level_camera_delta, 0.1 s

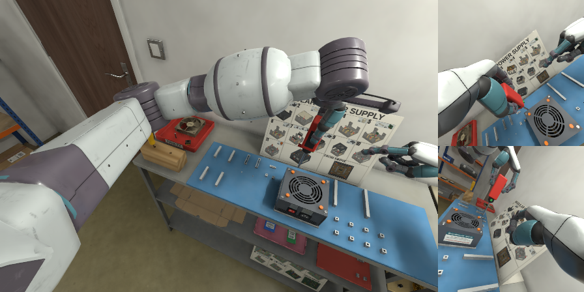R 523 476 364, -32 88 35, -58 -47 67, 0, tips 44 96 117, 40 136 150, 7 50 80. L 294 371 418, -1 100 1, -55 0 -84, 36, tips 20 -29 153, 31 -85 154, 6 -86 154. Base. Head 20 46. Camera 1521, 0 72 70, 100 0 0

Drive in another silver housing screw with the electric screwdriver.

R501501500t500500500i500501501m500499500 L539499481500518500485t504470492i500517496m500511496 B500500500
